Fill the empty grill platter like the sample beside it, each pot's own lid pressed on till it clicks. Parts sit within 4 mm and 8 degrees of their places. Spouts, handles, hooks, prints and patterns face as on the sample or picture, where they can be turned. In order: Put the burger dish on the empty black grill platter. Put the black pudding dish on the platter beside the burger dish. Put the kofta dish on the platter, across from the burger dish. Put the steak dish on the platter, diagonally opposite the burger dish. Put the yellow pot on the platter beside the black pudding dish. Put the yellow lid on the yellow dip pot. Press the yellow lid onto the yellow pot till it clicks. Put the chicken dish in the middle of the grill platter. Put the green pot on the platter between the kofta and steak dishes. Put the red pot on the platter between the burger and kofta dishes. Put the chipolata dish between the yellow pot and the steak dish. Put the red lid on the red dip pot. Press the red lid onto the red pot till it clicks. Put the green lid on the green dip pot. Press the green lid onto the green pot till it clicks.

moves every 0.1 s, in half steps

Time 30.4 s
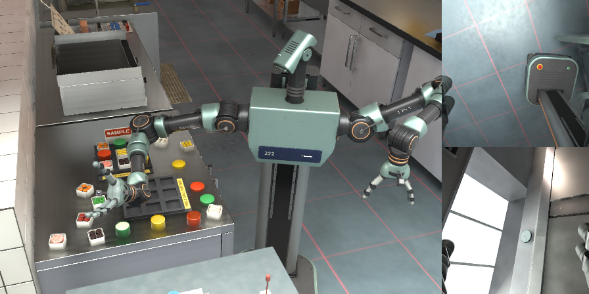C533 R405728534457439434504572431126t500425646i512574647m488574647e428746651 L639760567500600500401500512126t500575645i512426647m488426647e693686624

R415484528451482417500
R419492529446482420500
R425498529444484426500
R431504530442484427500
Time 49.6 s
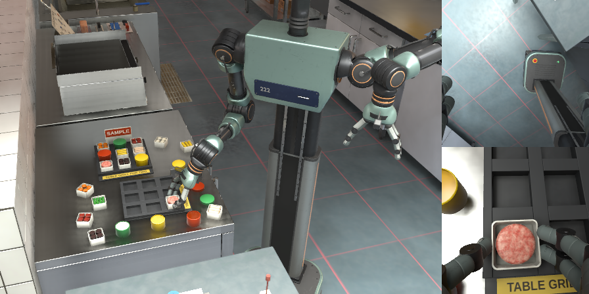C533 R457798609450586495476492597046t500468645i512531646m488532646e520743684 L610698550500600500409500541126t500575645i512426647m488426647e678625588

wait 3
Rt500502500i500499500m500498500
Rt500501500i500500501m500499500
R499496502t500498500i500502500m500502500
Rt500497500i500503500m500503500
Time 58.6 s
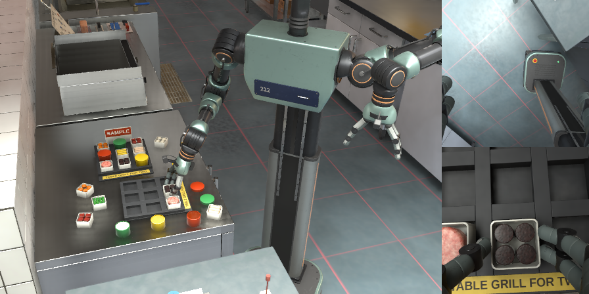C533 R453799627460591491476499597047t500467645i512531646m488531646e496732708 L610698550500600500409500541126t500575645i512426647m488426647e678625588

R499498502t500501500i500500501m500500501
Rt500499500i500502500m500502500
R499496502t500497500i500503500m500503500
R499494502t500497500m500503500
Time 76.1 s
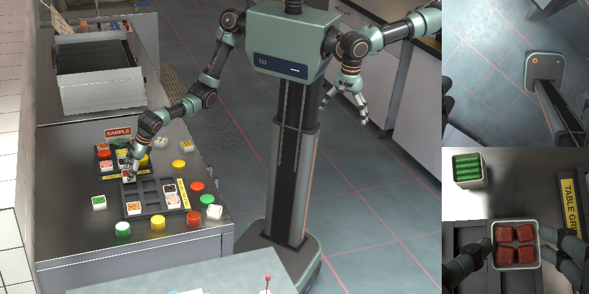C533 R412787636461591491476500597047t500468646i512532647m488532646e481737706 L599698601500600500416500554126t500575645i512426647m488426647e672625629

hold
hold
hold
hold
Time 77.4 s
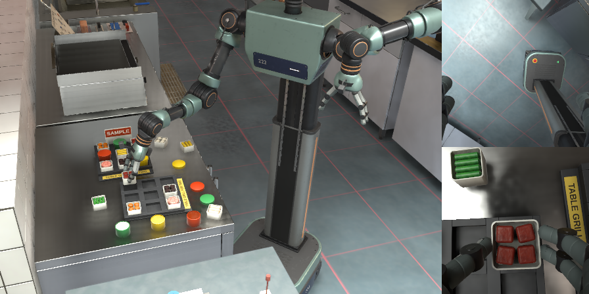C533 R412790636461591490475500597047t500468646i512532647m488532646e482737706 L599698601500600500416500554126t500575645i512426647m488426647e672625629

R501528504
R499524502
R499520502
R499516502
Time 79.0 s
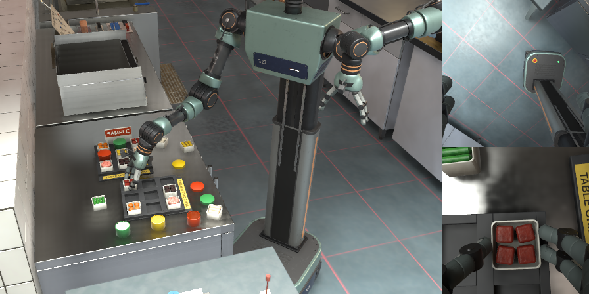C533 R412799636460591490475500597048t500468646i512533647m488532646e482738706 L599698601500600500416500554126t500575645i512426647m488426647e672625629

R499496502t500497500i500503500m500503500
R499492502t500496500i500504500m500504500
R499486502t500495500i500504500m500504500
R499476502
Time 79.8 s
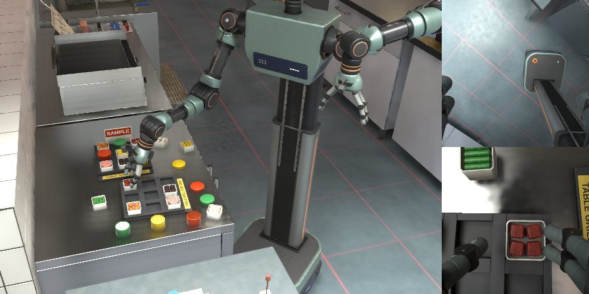C533 R414791632460591485467501594059t500462646i512538647m488537647e484738706 L599698601500600500416500554126t500575645i512426647m488426647e672625629

R539488443496466505500
R540492441496464505500
R540494439495464503500
R540496439495464503500
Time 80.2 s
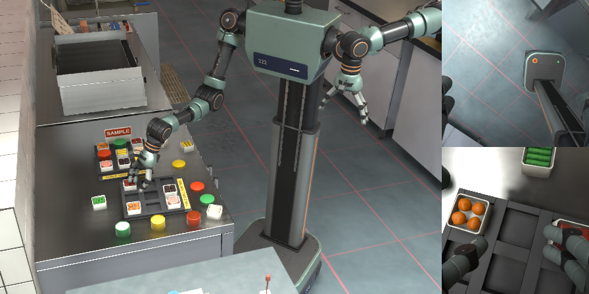C533 R423789619463589473444502583059t500462646i512538647m488537647e489738701 L599698601500600500416500554126t500575645i512426647m488426647e672625629

R539498443495464505500
R539500443495464505500
R540500439496462505500
R538498438497464503500
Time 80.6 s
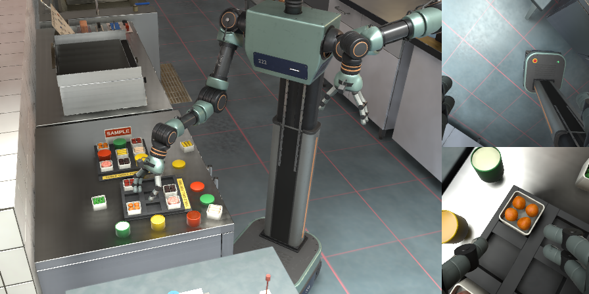C533 R431790606469587462424502565059t500462646i512538647m488537647e492737696 L599698601500600500416500554126t500575645i512426647m488426647e672625629

R540498439495464503500
R538498440495464503500
R537500442495464503500
R534498447495468505500
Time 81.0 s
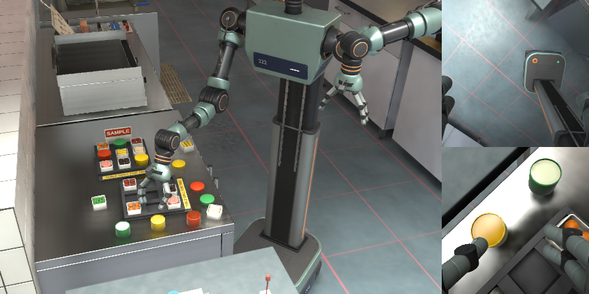C533 R440790592479585452410501543059t500462646i512538647m488537647e493733688 L599698601500600500416500554126t500575645i512426647m488426647e672625629

R531498457497472503500
R523498469498480501500
R512498480498486501500
R506500493
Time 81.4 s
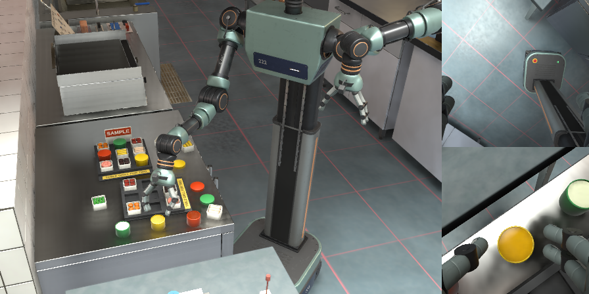C533 R445790584485584448404500528059t500462646i512538647m488537647e493731684 L599698601500600500416500554126t500575645i512426647m488426647e672625629

hold
hold
hold
R499506504
R499516504
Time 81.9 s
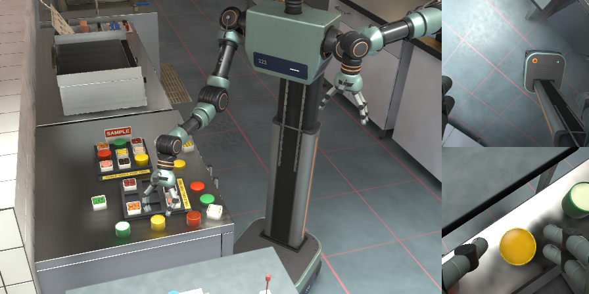C533 R445790584485584447404500527059t500462646i512538647m488537647e492730684 L599698601500600500416500554126t500575645i512426647m488426647e672625629

R499526504
R499532504
R499534504
R499530504t500505500i500495500m500496500
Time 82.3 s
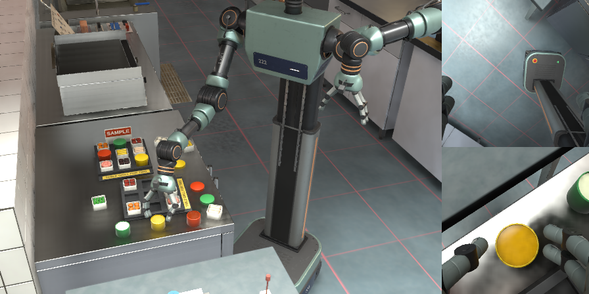C533 R445797584485584447404500527059t500462646i512538647m488537647e491729683 L599698601500600500416500554126t500575645i512426647m488426647e672625629

R499522504t500511500i500489500m500489500
R499510502t500504499i500497499m500497500
Rt500503500i500497500m500498500
R501500504t500503499i500498499m500499499
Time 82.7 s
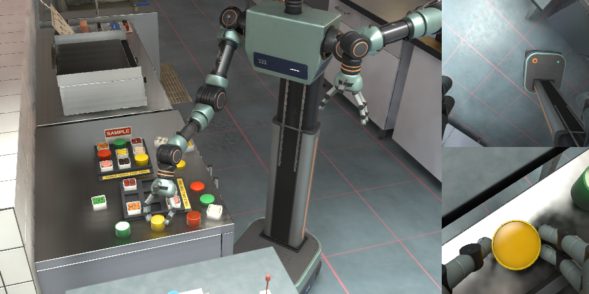C533 R445800584485584447404500527047t500468646i512532647m488532646e490728682 L599698601500600500416500554126t500575645i512426647m488426647e672625629

R501500504t500507499i500495499m500496499
Rt500506499i500495499
hold
R499496502
R499492502
R499480504
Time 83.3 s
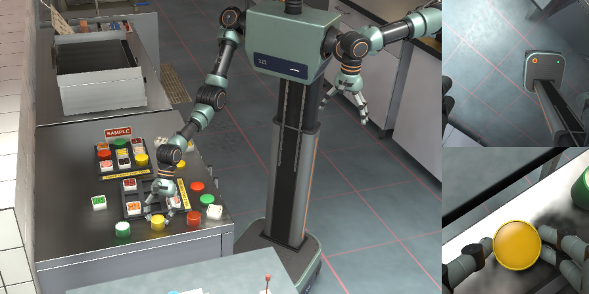C533 R445800584485584447404500527044t500470645i512531646m488531646e490728682 L599698601500600500416500554126t500575645i512426647m488426647e672625629

R500466508500502500500
R503448526500506500500
R505438549500510500500
R505444576500510500500
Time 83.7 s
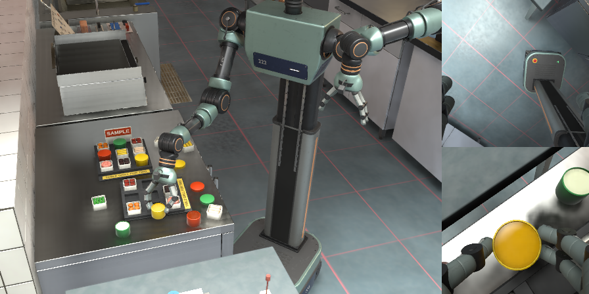C533 R445789591482584448405500532044t500470645i512531646m488531646e495734688 L599698601500600500416500554126t500575645i512426647m488426647e672626629

R505460593500510500500
R504476603500512500500
R503486607498512499500
R504494609500512500500
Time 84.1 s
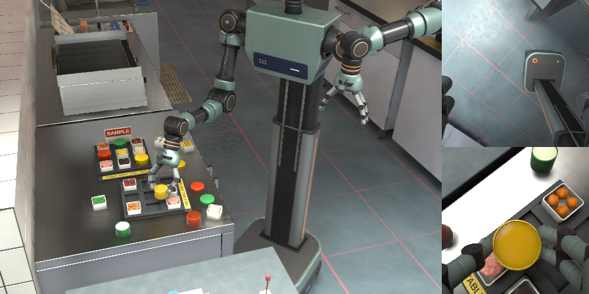C533 R446785612478584450408500540044t500470645i512531646m488531646e501743706 L599698601500600500416500554126t500575645i512426647m488426647e672625629

R505498605500512500500
R505500605500512500500
R505502607500512500500
R506506597500510500500
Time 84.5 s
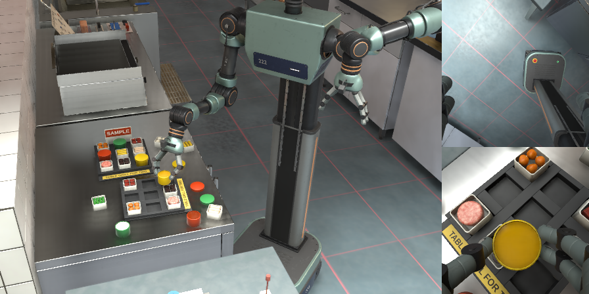C533 R447785634474584452412500548044t500470645i512531646m488531646e503746727 L599698601500600500416500554126t500575645i512426647m488426647e672625629

R505508585500508500500
R503508561500506500500
R502506538500506500500
R501504519
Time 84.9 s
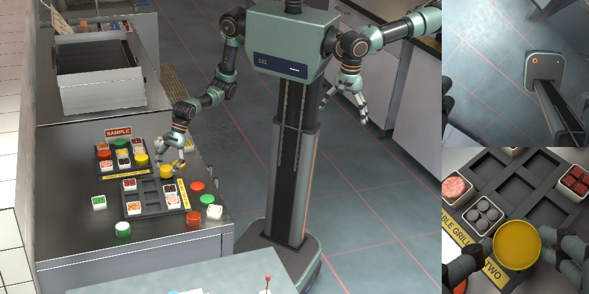C533 R448787645472584453414500551044t500470645i512531646m488531646e503745741 L599698601500600500416500554126t500575645i512426647m488426647e672625629

hold
hold
hold
hold
R499506502
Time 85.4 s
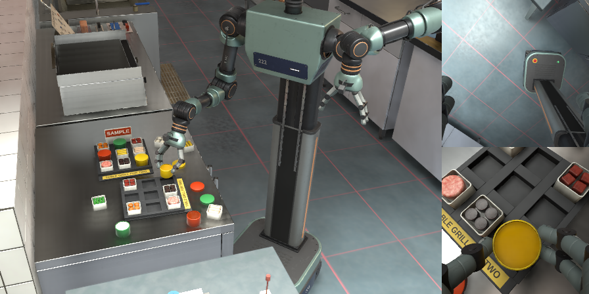C533 R448787645472584453414500552044t500470645i512531646m488531646e503745742 L599698601500600500416500554126t500575645i512426647m488426647e672625629

R501516502
R502526501
R502530501
R499526502
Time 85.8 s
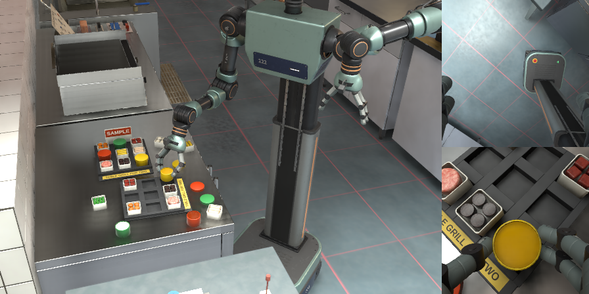C533 R448792645472584453414500552044t500470645i512531646m488531646e505746741 L599698601500600500416500554126t500575645i512426647m488426647e672625629

R499520502
R499516502
R501516502
R501514502
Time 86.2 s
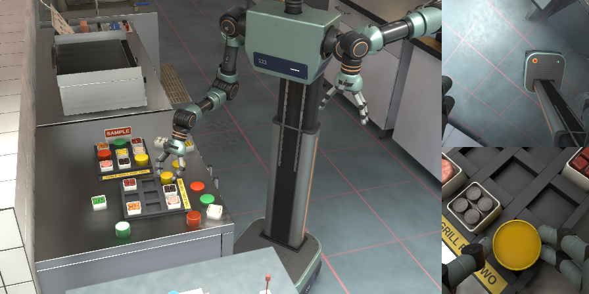C533 R448797645472584453414500552044t500470645i512531646m488531646e505746741 L599698601500600500416500554126t500575645i512426647m488426647e672625629

R501510502
R499506502
hold
R499498502
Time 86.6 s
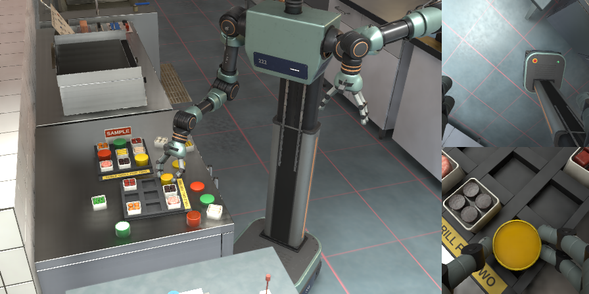C533 R448798645472584453414500552044t500470645i512531646m488531646e506746741 L599698601500600500416500554126t500575645i512426647m488426647e672625629

hold
Rt500503499i500497500
Rt500501500i500499500m500499500
R501496502t500499500i500501500m500501500
Rt500498500i500502500m500502500
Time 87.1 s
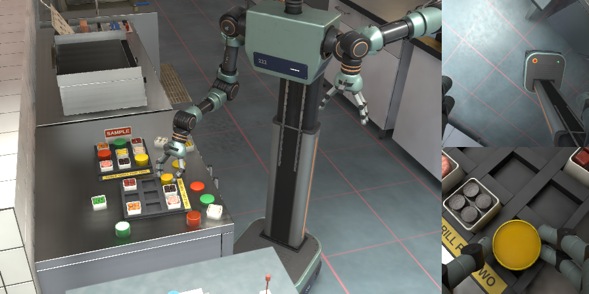C533 R448798645472584453414500552046t500469646i512532647m488532646e506746741 L599698601500600500416500554126t500575645i512426647m488426647e672625629

R499496502t500497500i500504500m500504500
R499492502t500496500i500505500m500505500
R499486502t500494500
R501476502
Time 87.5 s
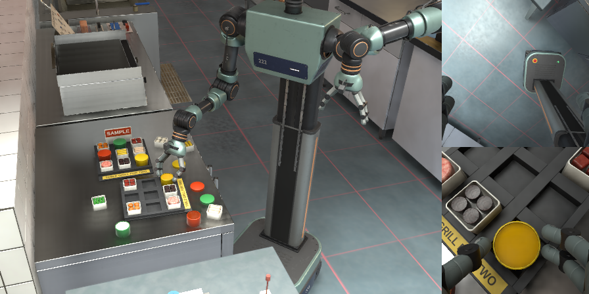C533 R448797645472584453414500552054t500465646i512536647m488536646e505746741 L599698601500600500416500554126t500575645i512426647m488426647e672625629

R502464507502500499500t500495500i500503500m500503500
R506460529512500493500t500495500i500504500m500504500
R510462553523500486500
R517474573530500482500t500498500
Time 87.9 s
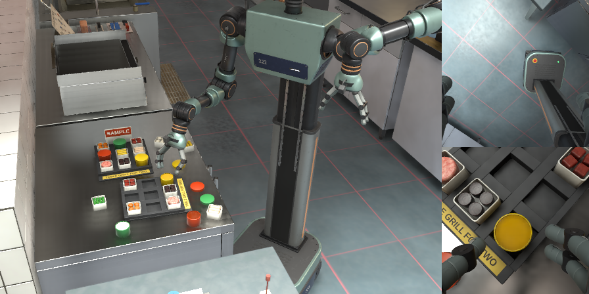C533 R449789651476589461414500551064t500459646i512540647m488539646e502745743 L599698601500600500416500554126t500575645i512426647m488426647e672625629

R518488582533500480500
R521498589535500479500
R521502587536500477500
R519512578533500478500
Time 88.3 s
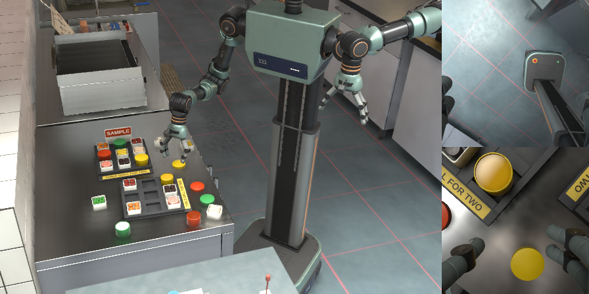C533 R454789669490598483414500551065t500458646i512540647m488540646e494742749 L599698601500600500416500554126t500575645i512426647m488426647e672625629

R516518569528500481500
R513520549520500487500
R508516529512500493500
R504510514507500496500
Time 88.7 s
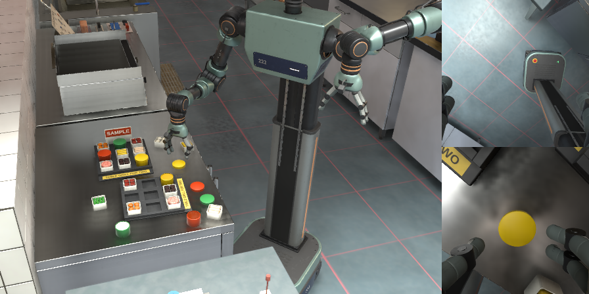C533 R457793679499600499414500551065t500458646i512540647m488540646e491740752 L599698601500600500416500554126t500575645i512426647m488426647e672625629

hold
hold
R499498502
hold
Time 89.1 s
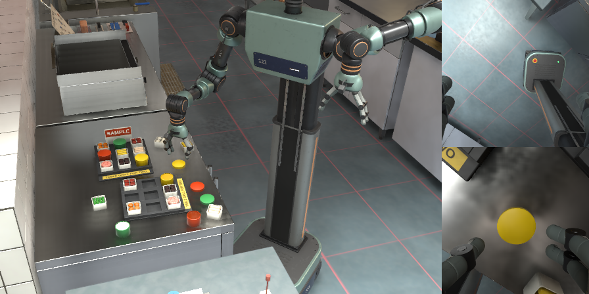C533 R457793680500600500414500551065t500458646i512540647m488540646e491741751 L599698601500600500416500554126t500575645i512426647m488426647e672625629

hold
R499508502
R499518502
R500530500
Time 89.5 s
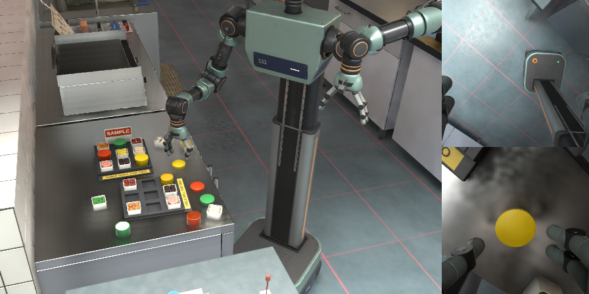C533 R456796680500600500414500551065t500458646i512540647m488540646e492741751 L599698601500600500416500554126t500575645i512426647m488426647e672625629

R502536501
R502538501
R501536502t500504500i500496500m500496501
R499524502t500511500i500489500m500489501
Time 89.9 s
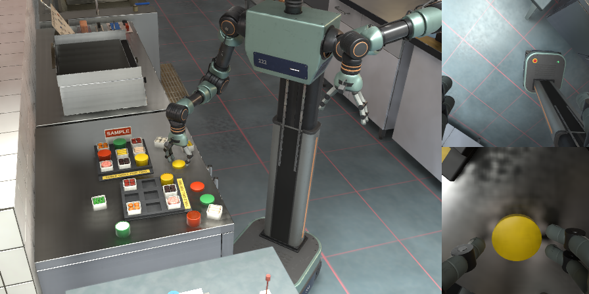C533 R457804680500600500414500551061t500460646i512539647m488539647e495742749 L599698601500600500416500554126t500575645i512426647m488426647e672625629

R499514502t500504500i500497500m500497500
R499506502t500502500i500498500m500498500
Rt500501500i500499500m500498500
Rt500506499i500496499m500495499
Rt500507499i500495499m500494499
hold
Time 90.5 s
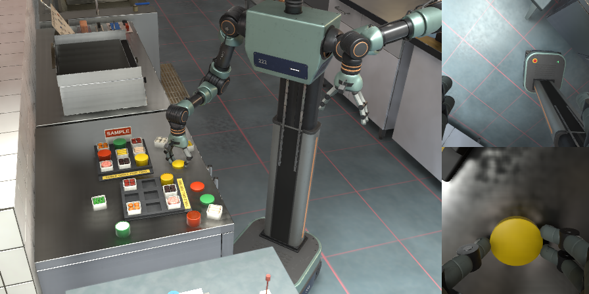C533 R456805680500600500414500551051t500466645i512534646m488533646e495742749 L599698601500600500416500554126t500575645i512426647m488426647e672625629

R501496502
R501492502
R501480498
R497468489
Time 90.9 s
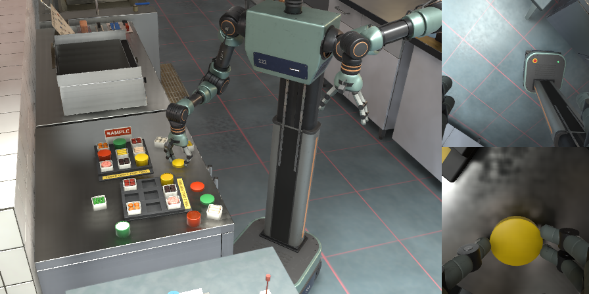C533 R457802679500600500414500551051t500466646i512534646m488533646e495742749 L599698601500600500416500554126t500575645i512426647m488426647e672625629

R490458462
R484450433
R479450413
R479454405
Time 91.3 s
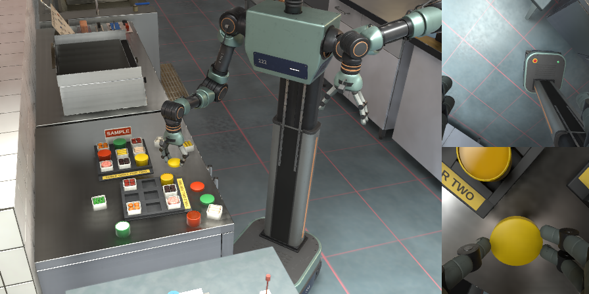C533 R453793664500600500414500551051t500466646i512534646m488533646e493744735 L599698601500600500416500554126t500575645i512426647m488426647e672625629

R479460411
R483464422
R488476447
R493484467
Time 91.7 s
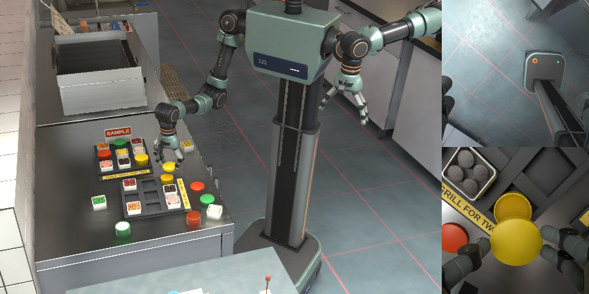C533 R450787649500600500414500551051t500466646i512533646m488533646e491743716 L599698601500600500416500554126t500575645i512426647m488426647e672625629

R496492486
hold
hold
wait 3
R499502498
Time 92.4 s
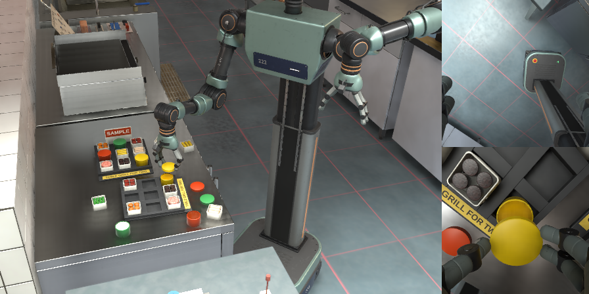C533 R449786648500600500414500551051t500466646i512533646m488533646e491743714 L599698601500600500416500554126t500575645i512426647m488426647e672625629

R496506493
R493508490
R493512490
R494520490
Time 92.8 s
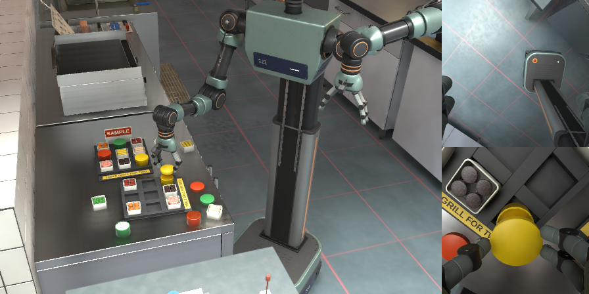C533 R448788646500600500414500551051t500466646i512533646m488533646e491742712 L599698601500600500416500554126t500575645i512426647m488426647e672625629

R494526490
R497524497
R499520502
R501516504
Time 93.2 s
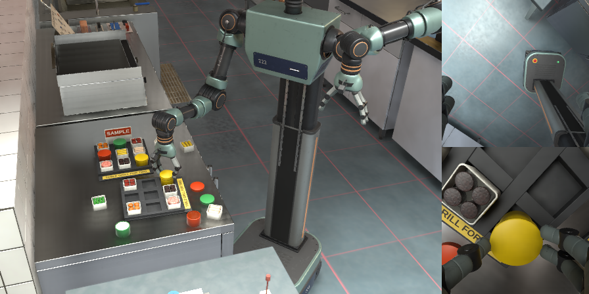C533 R448793644500600500414500551051t500466646i512533646m488533646e491742711 L599698601500600500416500554126t500575645i512426647m488426647e672625629

R499510502
R499508502
R499506502
hold
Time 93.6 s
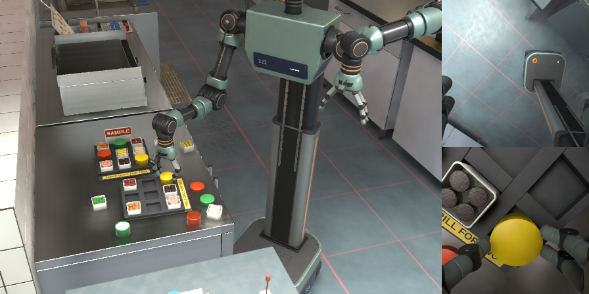C533 R447795644500600500414500551051t500466646i512533646m488533646e491742711 L599698601500600500416500554126t500575645i512426647m488426647e672625629

hold
Rt500504499i500497500m500497500
R499498502t500501500i500499500m500499500
Rt500499500i500501500m500501500
R499496502t500498500i500502500m500502500
R499492502t500497500i500504500m500503500
R499488502i500503500m500503500
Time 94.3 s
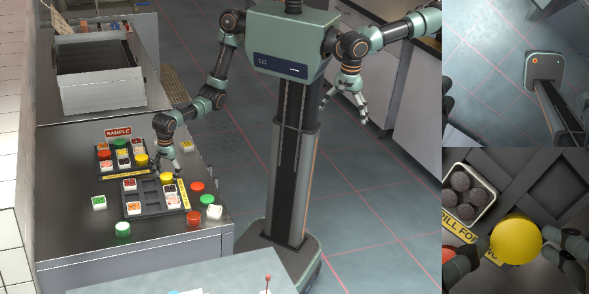C533 R447795644500600500414500551056t500463646i512536646m488536646e491742711 L599698601500600500416500554126t500575645i512426647m488426647e672625629

R501482502t500498500
R503478503t500505500i500496500m500496500
R501482502t500512500i500488500m500488500
R499490502t500512500m500488500
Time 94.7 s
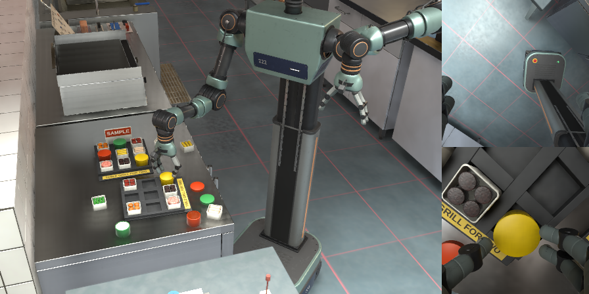C533 R448791644500600500414500551044t500469646i512531646m488530647e491742711 L599698601500600500416500554126t500575645i512426647m488426647e672625629

R499496502t500512500i500488500m500488500
R501500502t500502500i500496500m500496500
R501504502t500505499i500497500m500497500
R501510502t500504500i500497500m500497500
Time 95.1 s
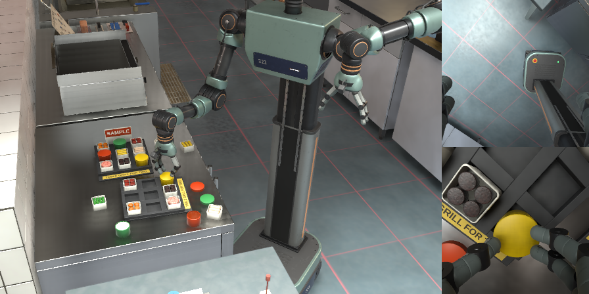C533 R448792644500600500414500551029t500477645i512523646m488523647e491742710 L599698601500600500416500554126t500575645i512426647m488426647e672625629

R499518502t500505500i500495500m500495500
R499526502
R499534502t500503499i500498499
R499546502t500508497i500495498m500494498
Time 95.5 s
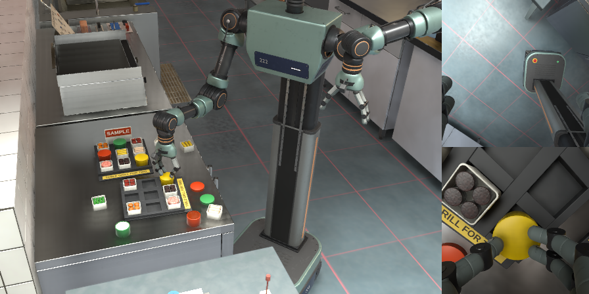C533 R448793644499600499414500551025t500479645i512520646m488521646e491742710 L600698602500600500416500554126t500575645i512426647m488426647e672625629

R499548502502500499500t500513495i500491497m500490497
Rt500513496
hold
Rt500507499
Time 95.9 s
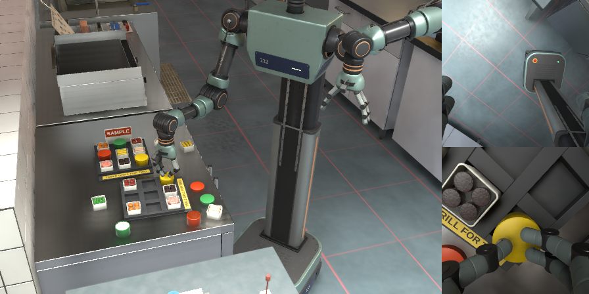C533 R448794644499600500414499551009t500489641i512513643m488517643e491741709 L600698602500600500416500554126t500575645i512426647m488426647e672625629

Ri500499501m500494501
hold
R501536504
R501522504
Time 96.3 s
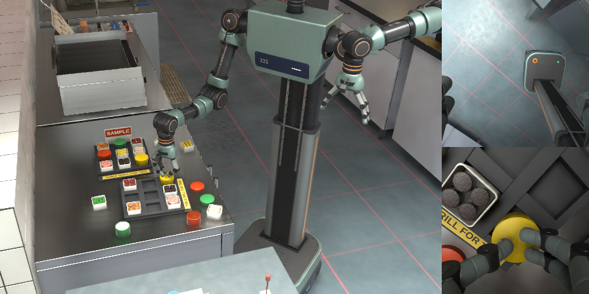C533 R447794644498600500414499551007t500490641i512512643m488516643e491742709 L600698602500600500416500554126t500575645i512426647m488426647e672625629

R501504504t500502500
R503490503t500494502i500507502m500502502
R506476510498504499500t500480504i500518503m500514503
R515468542492510506500t500472505i500524503m500522503
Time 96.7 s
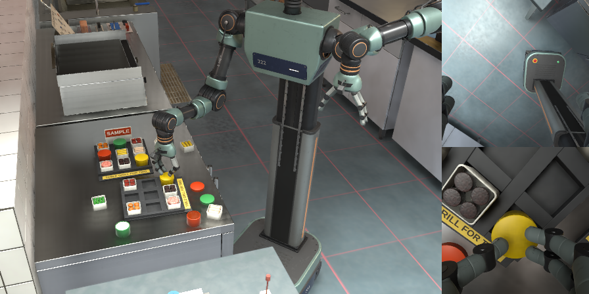C533 R447791645499600500415499553025t500479644i512522645m488522646e491742710 L598698600500600500416500554126t500575645i512426647m488426647e672625629

R523470579489518509500t500477503i500520502m500520502
R527482603488524513500
R526492607488526513500i500505500m500505500
R525498609488526513500
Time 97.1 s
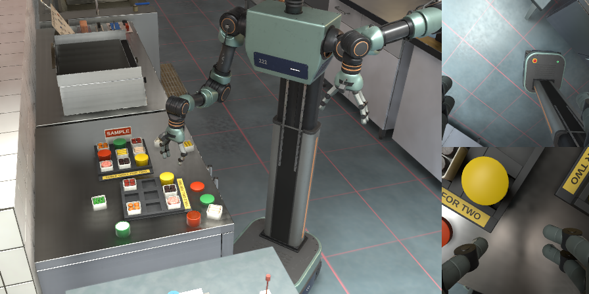C533 R453788666489599492426497567058t500462646i512537647m488537647e496745735 L599698602500600500416500554126t500575645i512426647m488426647e672625629

R527500611488526513500
R527500610485526515500
R528500608485526515500
R531502611488526513500
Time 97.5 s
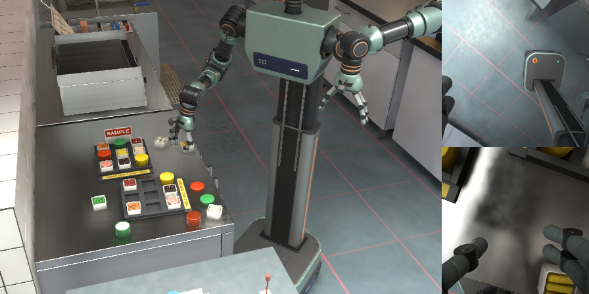C533 R458788688476596486440497580059t500461646i512537647m488537647e496734769 L599698601500600500416500554126t500575645i512426647m488426647e672625629

R529504610488526513500
R526508599488524511500
R524510586489522509500
R516508561493516509500
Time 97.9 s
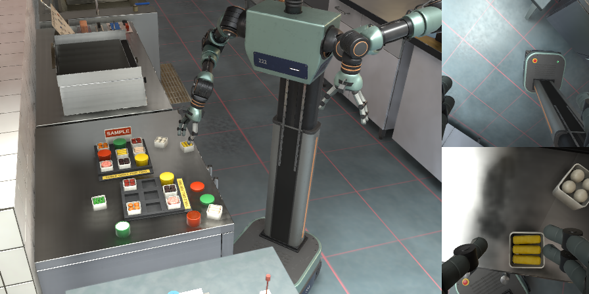C533 R463789708466592483454500589059t500461646i512538647m488537647e492712791 L599698602500600500416500554126t500575645i512426647m488426647e672625629

R512506539496510505500
R505504518
hold
hold
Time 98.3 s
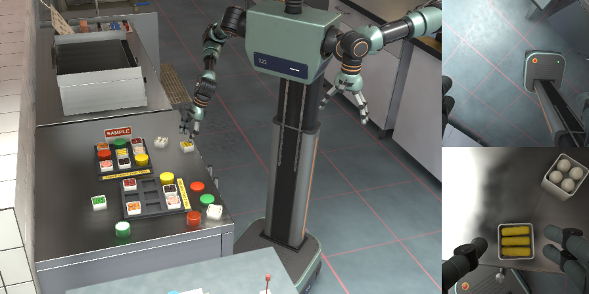C533 R464790711464592483457500590059t500461646i512538647m488537647e493707795 L599698601500600500416500554126t500575645i512426647m488426647e672625629

hold
hold
hold
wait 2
R500508500
